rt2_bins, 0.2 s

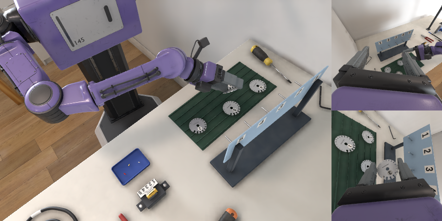R 514 270 941, 44 71 -55, 61 21 76, 59. L 412 462 1183, 85 -31 -41, -42 -89 -19, 94. Camera 821 -79 1518, -50 20 -84, 51 85 -10

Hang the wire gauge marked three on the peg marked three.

0 139 129 132 116 103 142 122 128 128 128 128 128 128 0
